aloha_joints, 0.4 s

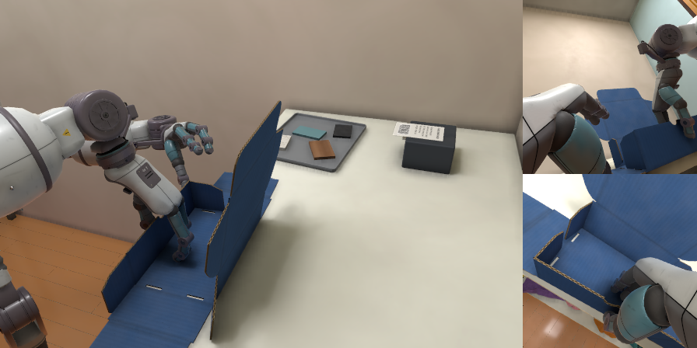R joints 80 -6 -88 91 42 -89 67, 474 355 844, -27 -15 -95, 84 44 -31, 45, tips 25 64 147, 30 130 153, 4 127 154. L joints -5 -1 57 107 122 -62 -81, 353 534 857, 87 -26 -42, -46 -13 -88, 119, tips 21 14 152, 30 -130 154, 6 -131 154. Torso joints 497. Base. Camera 1113 105 1370, -65 54 -53, 66 75 -5
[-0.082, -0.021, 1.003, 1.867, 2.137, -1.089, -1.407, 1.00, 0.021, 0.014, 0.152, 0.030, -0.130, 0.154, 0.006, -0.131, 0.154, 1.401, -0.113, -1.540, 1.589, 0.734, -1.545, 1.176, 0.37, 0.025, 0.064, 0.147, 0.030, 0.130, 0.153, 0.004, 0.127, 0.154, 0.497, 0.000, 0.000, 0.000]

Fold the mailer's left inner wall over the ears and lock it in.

[0.064, -0.006, 1.019, 1.671, 2.258, -1.197, -1.530, 1.00, 0.021, 0.014, 0.152, 0.030, -0.129, 0.154, 0.005, -0.130, 0.154, 1.388, -0.121, -1.533, 1.543, 0.784, -1.553, 1.150, 0.25, 0.026, 0.069, 0.145, 0.030, 0.130, 0.153, 0.003, 0.123, 0.157, 0.496, 0.000, 0.000, 0.000]
